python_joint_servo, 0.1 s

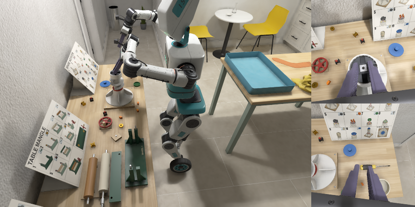R joints 117 63 -88 115 -91 95 59, 479 -301 1110, 43 -6 -90, -14 -99 0, 21. L joints 106 5 -89 97 -107 94 96, 495 -44 1046, 54 4 -84, 8 -100 0, 25. Torso joints 349. Base. Camera 269 1071 1791, -4 -72 -69, -100 5 1
right.servo_j([2.035, 1.104, -1.540, 2.005, -1.583, 1.654, 1.028])
right.gripper.move(0.021)
left.servo_j([1.842, 0.081, -1.555, 1.688, -1.866, 1.637, 1.671])
left.gripper.move(0.025)
torso.move(0.349)
base.move(0.000, 0.000, 0.000)

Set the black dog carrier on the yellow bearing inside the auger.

right.servo_j([2.035, 1.103, -1.540, 2.004, -1.583, 1.654, 1.027])
left.servo_j([1.841, 0.082, -1.555, 1.687, -1.864, 1.634, 1.665])
left.gripper.move(0.040)
